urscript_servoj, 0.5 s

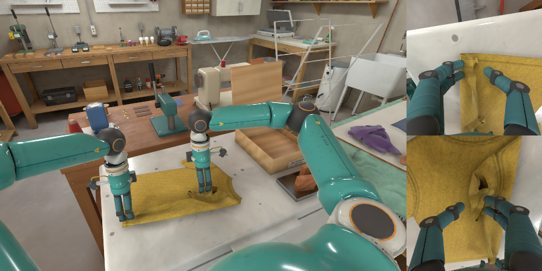R joints 126 56 -82 101 -72 88 82, 483 -82 894, -8 1 -100, -98 18 8, 35, tips 0 -27 146, 12 25 147, -12 25 146. L joints 143 66 -110 105 -63 76 49, 483 164 888, -9 1 -100, 98 -17 -9, 35, tips 0 26 145, 12 -25 146, -12 -25 147. Torso joints 355. Base. Camera -8 133 1424, 77 -35 -53, -41 -91 0
servoj([2.1985, 0.9824, -1.4313, 1.7642, -1.2553, 1.5358, 1.4372]) # right
rq_move(185) # right
set_thumb([0.000, -0.027, 0.146]) # right
set_index([0.012, 0.025, 0.147]) # right
set_middle([-0.012, 0.025, 0.146]) # right
servoj([2.4937, 1.1588, -1.9124, 1.8404, -1.0914, 1.3225, 0.8468]) # left
rq_move(185) # left
set_thumb([0.000, 0.026, 0.145]) # left
set_index([0.012, -0.025, 0.146]) # left
set_middle([-0.012, -0.025, 0.147]) # left
set_torso([0.355])
set_base([0.000, 0.000, 0.0000])

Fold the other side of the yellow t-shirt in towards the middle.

servoj([2.2319, 1.0217, -1.4367, 1.9165, -1.3526, 1.5001, 1.5598]) # right
rq_move(184) # right
set_thumb([0.000, -0.027, 0.145]) # right
servoj([2.5322, 1.2043, -1.9135, 1.9623, -1.1873, 1.2503, 0.9509]) # left
rq_move(184) # left
